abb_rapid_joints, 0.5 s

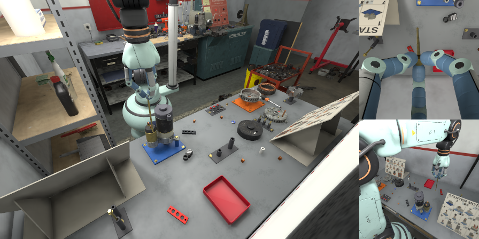R joints 23 3 85 2 87 -84, 396 -155 407, 0 1 -100, 48 88 0, 6, tips 0 -11 146, 9 5 146, -10 5 146. Torso joints 308. Base. Camera 803 -302 658, -64 41 -65, 55 84 -1
MoveAbsJ [22.9,3.3,85.2,2.4,87.0,-84.0], vmax, fine, tool0;
g_MoveTo 6.0;
Set_thumb [0.0,-10.9,145.6];
Set_index [9.3,5.2,146.4];
Set_middle [-10.0,5.3,145.9];
Set_torso [308.0];
Set_base [0.0,0.0,0.0];

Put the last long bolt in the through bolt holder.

MoveAbsJ [29.3,19.1,72.5,2.8,84.0,-57.6], vmax, fine, tool0;
g_MoveTo 0.0;
Set_thumb [0.0,-3.3,141.8];
Set_index [-2.1,-0.4,140.3];
Set_middle [-0.5,-0.4,140.7];
Set_base [-0.1,0.1,0.0];
